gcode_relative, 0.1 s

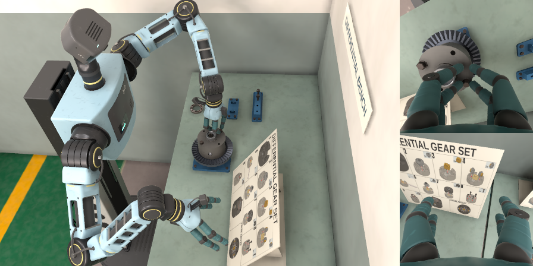R 469 -340 260, 69 19 -70, 27 -96 0, 112, tips 18 -66 131, 19 65 131, -19 65 132, -19 -66 131. L 408 129 140, 0 0 -100, 36 93 1, 9, tips 18 13 131, 19 -12 131, -19 -14 131, -19 14 131. Base. Camera 576 -836 1223, -16 64 -75, 99 14 -8

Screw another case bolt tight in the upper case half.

T1 G91 G1 X0.0 Y0.0 Z0.0 A0.0 B0.0 C0.0 S111.2
T2 G91 G1 X1.6 Y3.2 Z-0.6 A0.0 B0.0 C-9.0 S0.0
T2 M100 (thumb) 0.0 -1.2 -1.1
T2 M100 (index) 0.0 1.4 -1.2
T2 M100 (middle) 0.0 1.7 -1.0
T2 M100 (ring) 0.0 -0.9 -1.1
